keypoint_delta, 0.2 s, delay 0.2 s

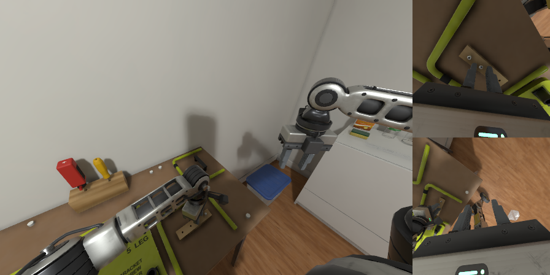R 258 295 299, 0 100 0, 99 0 -10, 46. L -29 522 260, 0 100 -1, -41 -1 -91, 22. Base. Head -25 34. Camera 561, 0 55 83, 100 0 0

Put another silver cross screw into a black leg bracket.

R500500500500500500500500500 L500511499500500502500500502 B500500500
